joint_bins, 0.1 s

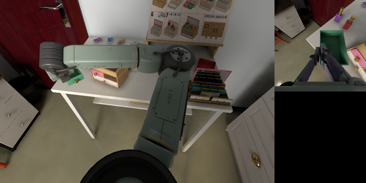R joints 36 95 -82 122 -114 74 61, 721 252 114, 54 31 -79, 49 -87 0, 2. Torso joints 621. Base. Camera 232 -12 545, 63 -10 -77, -16 -99 0

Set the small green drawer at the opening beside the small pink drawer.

126 132 130 131 128 138 144 0 128 128 128 128
